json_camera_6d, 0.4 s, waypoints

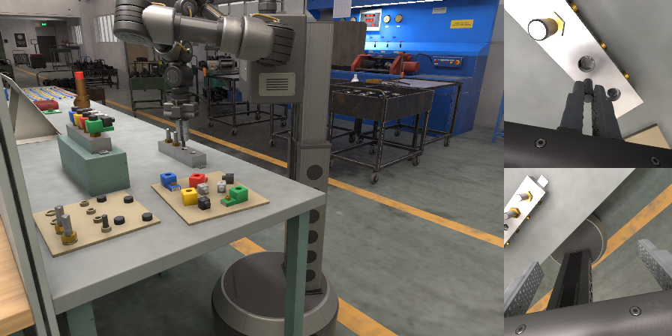R -254 -408 1425, 0 94 33, -13 -33 94, 110. L -240 -107 1247, 0 95 33, 97 8 -22, 10. Base. Camera 1253, 0 -94 -33
{"right": {"position": [-0.254, -0.408, 1.425], "rotation": [-0.992, 0.040, -0.120, -0.126, -0.328, 0.936], "gripper": 0.110}, "left": {"position": [-0.240, -0.107, 1.247], "rotation": [0.234, -0.316, 0.919, 0.972, 0.075, -0.222], "gripper": 0.010}, "base": [0.000, 0.000, 0.000]}

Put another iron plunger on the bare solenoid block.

{"right": {"position": [-0.254, -0.408, 1.425], "rotation": [-0.992, 0.040, -0.120, -0.126, -0.328, 0.936], "gripper": 0.110}, "left": {"position": [-0.242, -0.113, 1.264], "rotation": [0.104, -0.332, 0.938, 0.995, 0.036, -0.098], "gripper": 0.000}, "base": [0.000, 0.000, 0.000]}
